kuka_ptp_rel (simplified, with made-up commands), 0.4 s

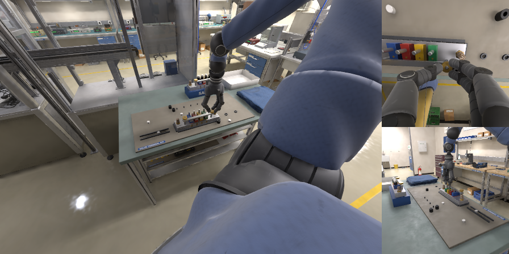R joints 1 130 -26 127 -47 19 -119, 449 -639 104, 0 0 -100, -45 -89 0, 13, tips 0 -17 176, 15 17 177, -15 19 178. Torso joints 597. Base. Head -48 44. Camera 108 -69 586, 48 -53 -70, -74 -67 0

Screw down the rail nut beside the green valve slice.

PTP_REL {A1 1.83, A2 -2.88, A3 1.25, A4 -0.55, A5 -4.34, A6 -0.35, A7 39.88}
GRIP(8.9)
